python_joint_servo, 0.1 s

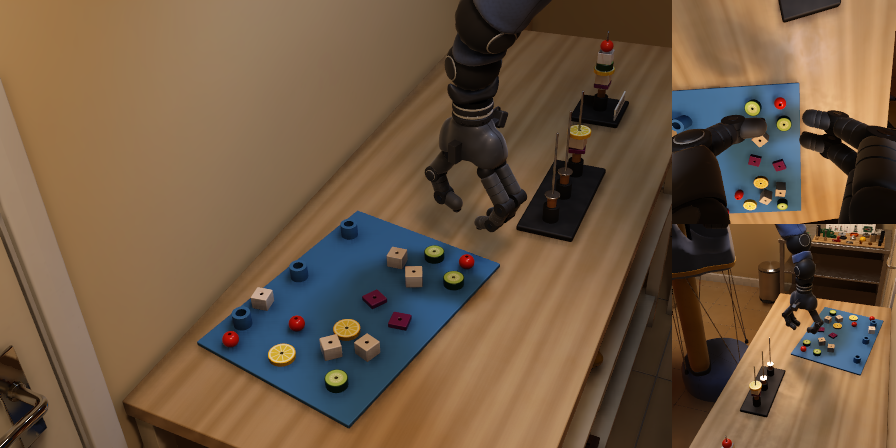R joints -6 138 -63 109 -15 29 -27, 295 -894 118, 0 0 -100, -64 77 0, 40, tips 0 -32 159, 15 31 160, -15 31 160. Torso joints 672. Base. Camera 545 177 897, -3 -81 -58, -99 9 -8
arm.servo_j([-0.100, 2.406, -1.095, 1.896, -0.256, 0.509, -0.464])
arm.gripper.move(0.040)
arm.move_thumb(0.000, -0.032, 0.159)
arm.move_index(0.015, 0.031, 0.160)
arm.move_middle(-0.015, 0.031, 0.160)
torso.move(0.672)
base.move(0.000, 0.000, 0.000)

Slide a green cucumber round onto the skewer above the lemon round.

arm.servo_j([-0.127, 2.376, -1.030, 1.922, -0.283, 0.455, -0.409])
